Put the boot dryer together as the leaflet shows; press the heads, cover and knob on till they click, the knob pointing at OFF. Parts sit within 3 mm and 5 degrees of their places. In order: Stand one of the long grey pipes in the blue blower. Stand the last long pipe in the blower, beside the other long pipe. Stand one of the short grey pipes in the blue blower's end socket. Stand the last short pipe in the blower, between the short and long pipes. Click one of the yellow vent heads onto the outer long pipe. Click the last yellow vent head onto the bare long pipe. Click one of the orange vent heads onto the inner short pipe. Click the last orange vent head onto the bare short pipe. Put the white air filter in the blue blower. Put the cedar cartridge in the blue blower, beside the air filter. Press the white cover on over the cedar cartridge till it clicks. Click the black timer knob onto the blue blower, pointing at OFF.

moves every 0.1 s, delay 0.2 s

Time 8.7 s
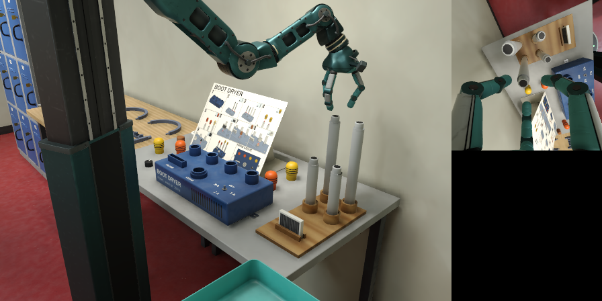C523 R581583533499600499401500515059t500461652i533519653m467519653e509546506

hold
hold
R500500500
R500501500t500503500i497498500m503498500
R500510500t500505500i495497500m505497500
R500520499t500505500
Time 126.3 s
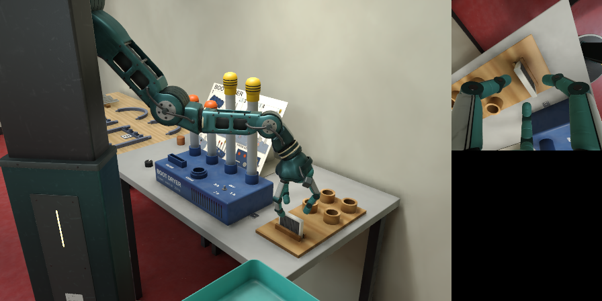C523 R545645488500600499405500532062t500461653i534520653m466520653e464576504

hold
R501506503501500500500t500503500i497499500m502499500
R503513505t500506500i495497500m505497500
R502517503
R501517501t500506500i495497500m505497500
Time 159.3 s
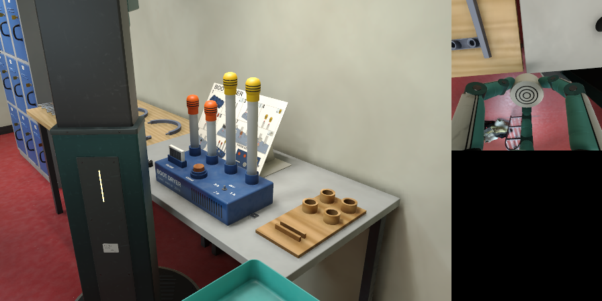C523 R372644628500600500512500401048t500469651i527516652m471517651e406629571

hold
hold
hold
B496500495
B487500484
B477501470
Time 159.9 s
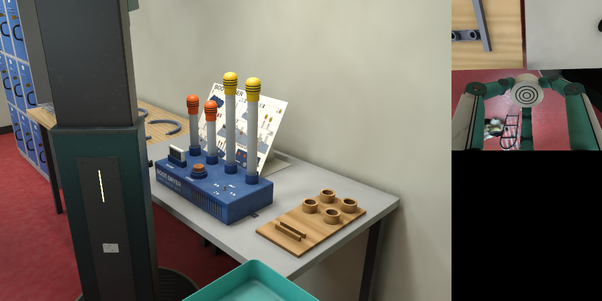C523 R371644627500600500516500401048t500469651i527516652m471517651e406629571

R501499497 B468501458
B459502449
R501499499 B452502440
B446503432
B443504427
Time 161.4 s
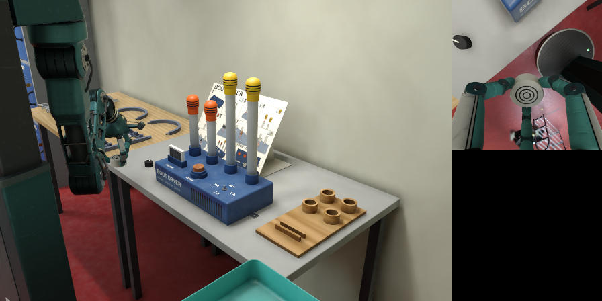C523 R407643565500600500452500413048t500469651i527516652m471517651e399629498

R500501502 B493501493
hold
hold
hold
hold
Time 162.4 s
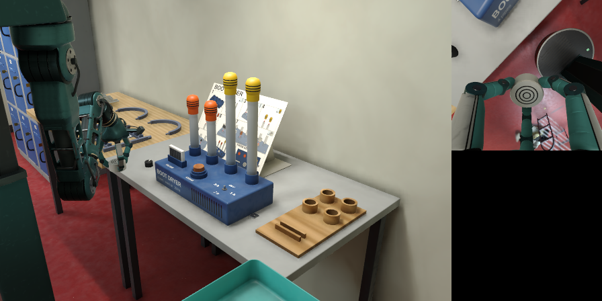C523 R410643559500600500444500417048t500469651i527516652m471517651e398629495

R547488489500521499500
R552487488500523499500
R554486487501523499500
R555486487501523498500
R556486487501523498500i456474468
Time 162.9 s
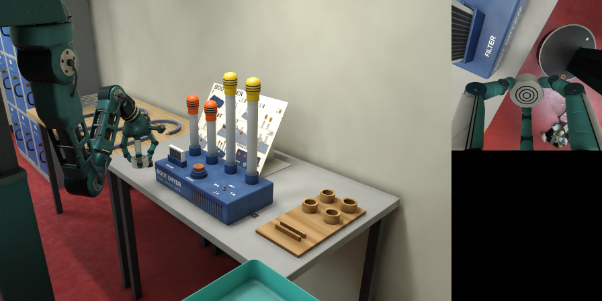C523 R431638554500600501421500439048t500469651i527516652m471517651e402628500

R555487487501522498500
R554490489501521498500
R551493492501520498500
R544498496500518499500
R536503499499515500500
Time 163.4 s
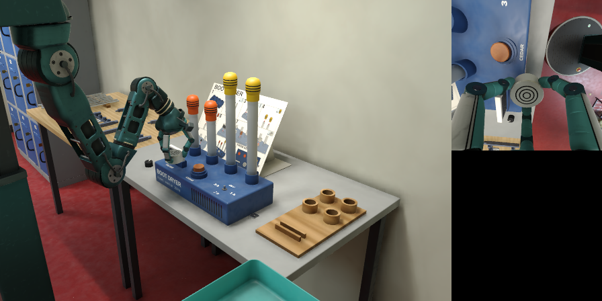C523 R463630547503600503402503480048t500469651i527516652m471517651e418623510

R523506501498512502500
R512507501498509502500
R505505501499505501500
hold
R500500500
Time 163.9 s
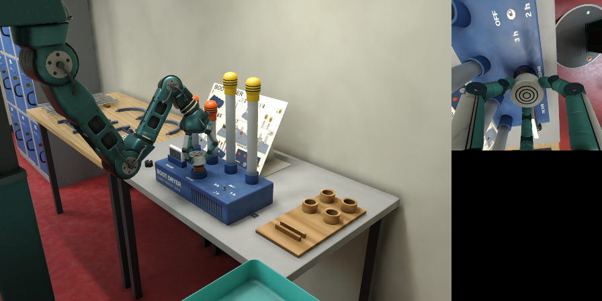C523 R477633546500600500400500503048t500469651i527516652m471517651e425620513

hold
hold
R500504500
R500508501500500501500
R500510501
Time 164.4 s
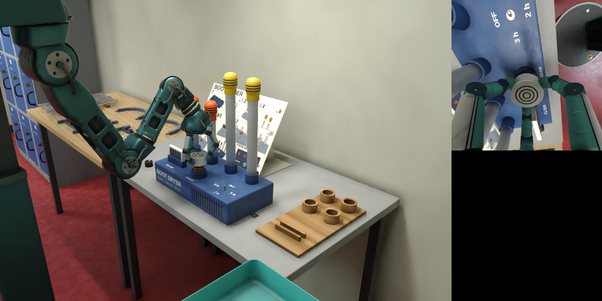C523 R477633547500600500400500504048t500469651i527516652m471517651e425620513

R500510500
R500512499
R500513500
R500513500
R500514500
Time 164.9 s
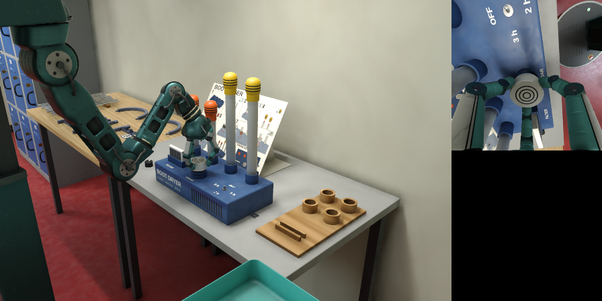C523 R477638547499600500400499504048t500469651i527516652m471517651e423621511

R499515500
R499519500
R499519500
R499517500
R499513500
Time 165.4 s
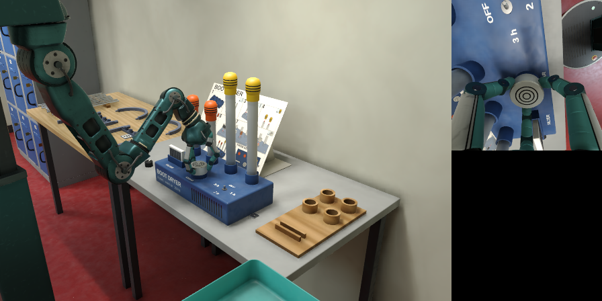C523 R477642547502600501400502504048t500469651i527516651m471517651e421622509

R499508500
R499505500
R499502500
hold
hold
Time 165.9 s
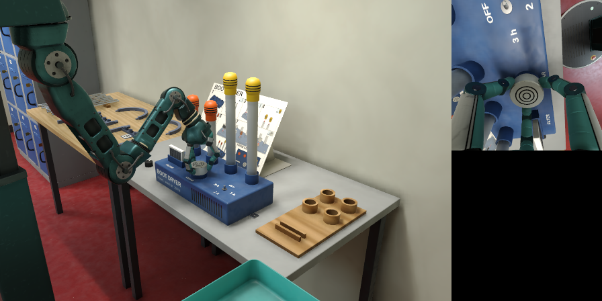C523 R477641547500600500400500504048t500469651i527516651m471517651e421622510

R499501500t500528487i464479478m535480480
Rt500510497i486492495m513492496
R500501500t500499500i500500501m500500501
Rt500499500i501500500m499500500
Rt500499500i501500500m499500500
R500501500t500499500i501501500m499501500
Rt500495500i506503500m496502500
Rt500488501i511507500m491505500
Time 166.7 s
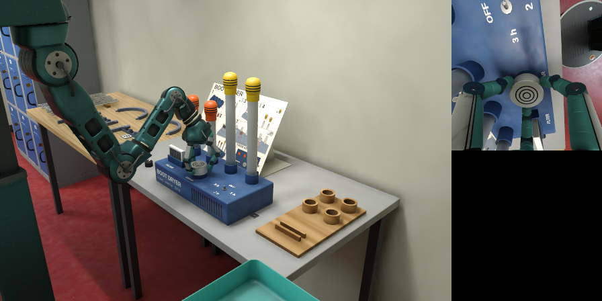C523 R477641547500600500400500504053t500466651i530517652m468518652e422622510

Rt500490501i509505500
R500498500m496503501
R499489500
R499479501500501499500
R495474506502505498500
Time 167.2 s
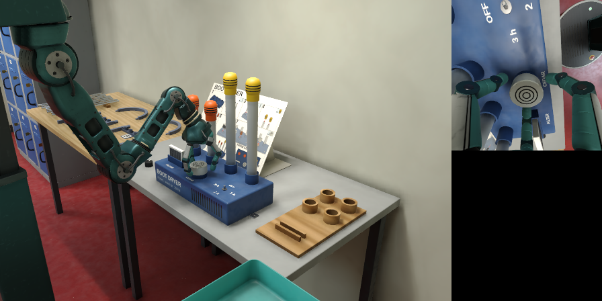C523 R477639547500600500400500504075t500454652i539523652m460523653e422622510

R489473512505507497500
R480476522506505497500
R471480531506501496500
R463487538504496496500
R459494542502492496500
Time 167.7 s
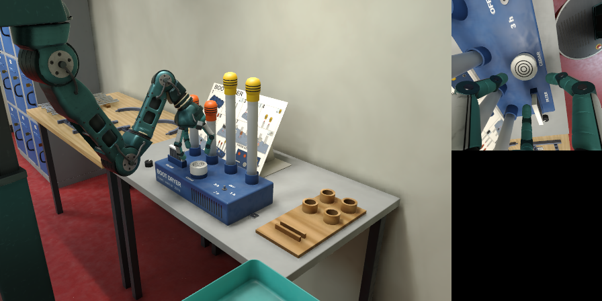C523 R469627556506600508401505511075t500454652i540523652m460523653e422619518

R458502543501490496500
R458509543500489497500
R460516543499488498500
R463522543497487499500
R466529541495488501500
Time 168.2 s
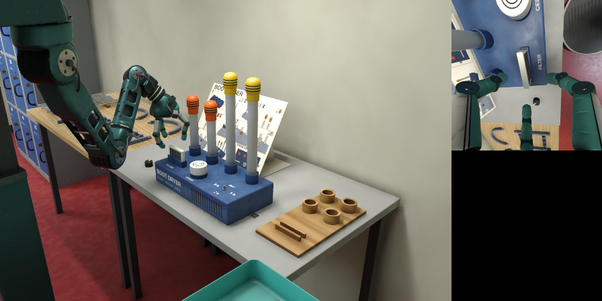C523 R447628579511599510401512493075t500454652i540523652m460523653e409618526

R469535540494489504500
R471538538494491505500
R474539536495493505500
R477536532497494504500
R481531527499496504500
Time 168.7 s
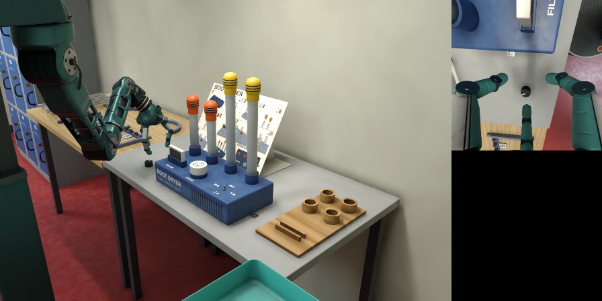C523 R430647600505600500404505474075t500454652i540523652m460523653e403614534

R486524520500497503500
R490517513501498502500
R495509507501499501500
hold
hold
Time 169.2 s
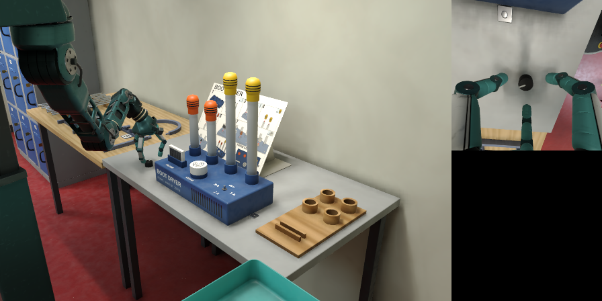C523 R423658609500600499405500469075t500454652i540523652m460523653e401610539

hold
R501508501500499500500t500503500i498499500m503498499
R501515502501498501500t500505500i496498500m505497499
R501516501t500505500
R500513500t500505500i496498500m504498500
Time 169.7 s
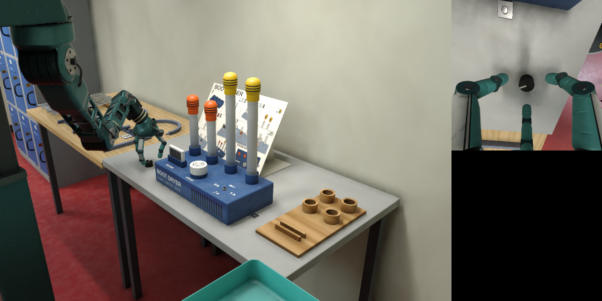C523 R423661610500600500405500467070t500457652i538522652m463521652e401611539

R500508500t500505500i496498500m504498500
Rt500505500i496498500m504498500
Rt500505500i496498500m504498500
Rt500505500i496498500m504498500
Rt500505500i496498500m504498500
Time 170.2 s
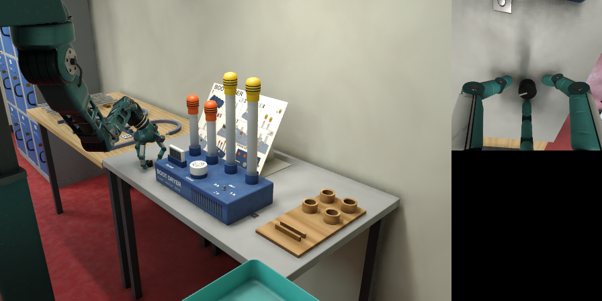C523 R423665610499600500406500467056t500465652i533519652m469518652e401611538

Rt500505500i496498500m503498500
Rt500505500i496498500m503498500
Rt500505500i496498500m503498500
Rt500505500i496498500m503498500
Rt500505500i496498500m503498500
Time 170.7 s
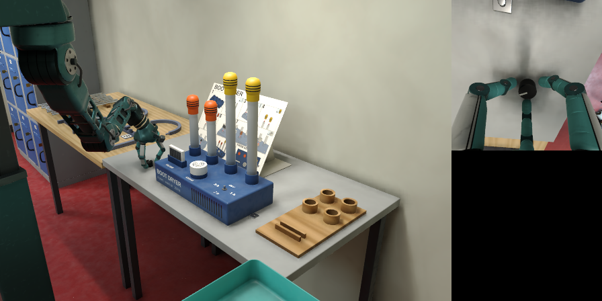C523 R423665610499600500406500467044t500472652i527516652m473515652e401611538

Rt500505500i496498500m503498500
Rt500505500i496498500m503498500
Rt500505500i496498500m503498500
Rt500505500i496498500m503498500
Rt500501500i499500500m503498500
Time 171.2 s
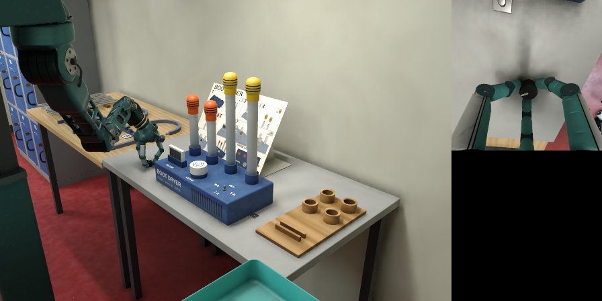C523 R423665610499600500406500467030t500480652i522512653m478513652e401611538

Rt500506497i492495496m507496497
Rt500519489i475486485m523486486
Rt500530481i463479473m535480474
Rt500523487i470483481m529483481
hold
hold
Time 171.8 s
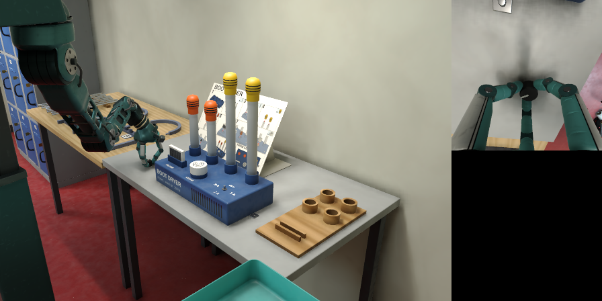C523 R423665610499600500406500467023t500484651i519511651m480511651e401611538

R500488499
R501475498500499499500
R505463493501499499500
R509456486502500499500
R516453476502502499500t500523486i470483479m531482479
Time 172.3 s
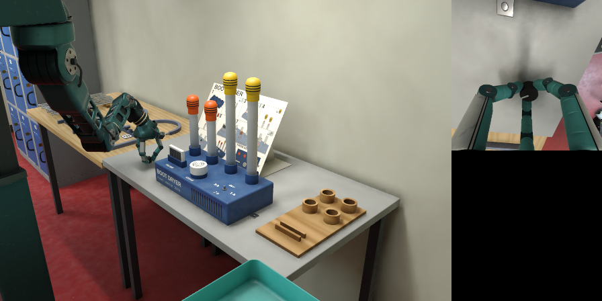C523 R424658609500600501406500466024t500484651i519511651m480511651e402612538

R522453468502503499500t500526484i466481475m534480475
R527456463502505500500t500529481i463479471m537479470
R530460460503506500500t500530480i462478469m539478469
R533467457503507499500
R536472455503507499500
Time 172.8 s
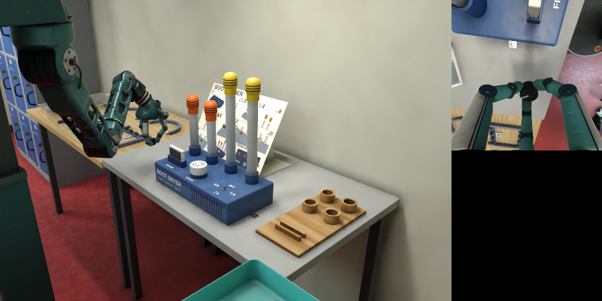C523 R434633594502600506404503472023t500485651i519511651m481511651e407615532

R540480453501507499500
R543488453500508498500
R544495454499509498500
R544499454498509499500
R544502454497510500500
